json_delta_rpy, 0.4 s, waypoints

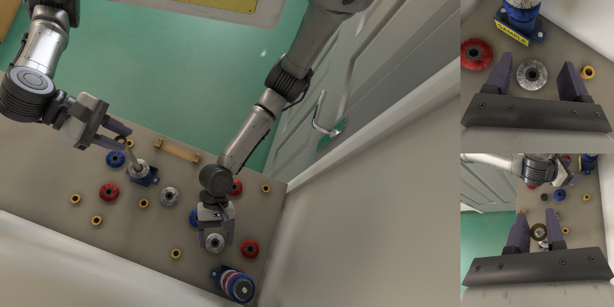R 248 -121 295, 13 83 -54, 99 -15 0, 25. L 414 117 57, 82 14 -55, 16 -99 0, 66. Base. Camera 459 55 841, -36 9 -93, -9 99 13

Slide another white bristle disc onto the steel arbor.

{"right": {"position": {"x": -0.6, "y": -0.7, "z": 0.0}, "rotation": {"roll": -0.1, "pitch": 0.2, "yaw": 0.1}, "grip": 0.24}, "left": {"position": {"x": 8.3, "y": 3.4, "z": -2.0}, "rotation": {"roll": 0.0, "pitch": 0.1, "yaw": -0.1}}, "base": {"forward": 0.1, "left": 0.0, "turn_left": 0.0}}
